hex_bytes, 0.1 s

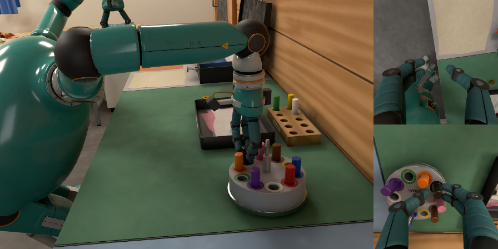R 104 351 643, -1 100 4, -18 -4 98, 22, tips 0 -20 146, 12 19 146, -12 19 146. L -303 201 1451, 0 100 1, 99 0 -17, 42, tips 0 30 146, 12 -29 147, -12 -29 146. Base. Camera 433, -3 40 92, 100 7 0

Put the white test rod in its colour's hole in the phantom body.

8068027DA800800800D2F800800800800800800800800800800800800800800800AAB800800800800800800800800800800800800
